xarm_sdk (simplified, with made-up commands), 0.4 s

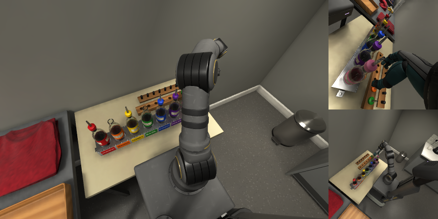R 406 -185 211, 0 0 -100, 29 96 0, 51, tips 12 7 104, 18 70 105, 3 70 105. Base. Camera 4 128 732, 51 -24 -83, -43 -90 0
arm.set_servo_cartesian([406.2, -184.5, 210.9, -179.9, -0.1, 163.0])
arm.set_gripper_position(536)
arm.move_thumb(12.2, 6.9, 104.2)
arm.move_index(17.5, 70.1, 105.0)
arm.move_middle(2.9, 70.4, 105.1)
base.move(0.0, 0.0, 0.0)

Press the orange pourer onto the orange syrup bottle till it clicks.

arm.set_servo_cartesian([475.6, -190.7, 139.6, -180.0, 0.1, 156.9])
arm.set_gripper_position(529)
arm.move_thumb(12.5, 7.7, 104.2)
arm.move_index(17.6, 71.1, 104.9)
arm.move_middle(2.9, 70.6, 105.1)
base.move(-0.1, 0.1, 0.0)
